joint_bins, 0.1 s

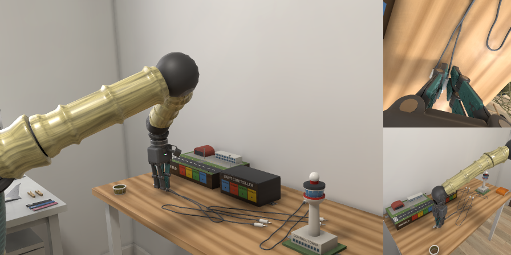R joints 115 31 51 101 -71 -62 -34, 755 -122 43, 0 1 -100, -100 -3 0, 10. Torso joints 562. Camera -357 -1248 594, 74 64 -21, 65 -76 -5

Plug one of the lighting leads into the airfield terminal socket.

130 127 127 127 131 128 144 0 128
